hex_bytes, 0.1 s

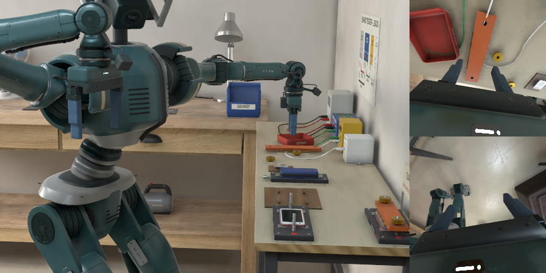R -207 266 1300, 0 100 0, -50 0 -87, 110. L 312 484 2346, 0 100 0, -4 0 -100, 66. Base. Camera 1362, 0 21 98, 100 -1 0

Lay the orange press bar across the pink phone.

800800800800800800000800800800800800800674800800800
